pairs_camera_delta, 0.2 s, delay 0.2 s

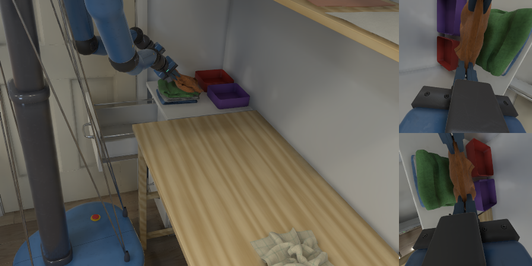R -111 -269 1826, 43 24 87, 71 -69 -15, 8. L -151 -332 1921, 67 57 47, -70 69 16, 7. Base. Camera 1665, 7 -85 -52

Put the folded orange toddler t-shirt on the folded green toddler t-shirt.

R: position x=-6 y=+6 z=+1 rotation rx=+0.5 ry=-0.5 rz=-0.1 grip=-2 | L: position x=-5 y=+6 z=+2 rotation rx=+0.3 ry=-0.3 rz=+0.6 grip=-2 | base forward=+0 left=+0 turn_left=+0.0
